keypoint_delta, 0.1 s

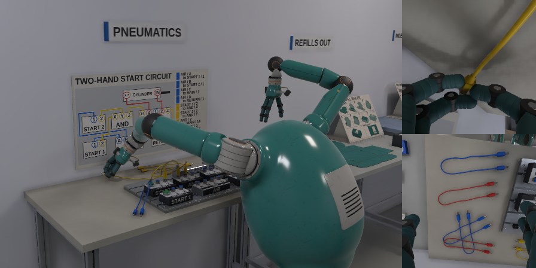R 334 381 1936, 0 100 0, -66 0 -75, 126, tips 0 -75 146, 12 74 147, -12 74 147. L -395 617 1769, -65 76 0, 22 18 -96, 0, tips 0 9 129, 12 -13 131, -12 2 126. Base. Camera 1489, 0 24 97, 100 -2 0

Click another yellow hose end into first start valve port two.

R500500500 L500469499502503501501503501t500491495i500515493m500500500 B500500500
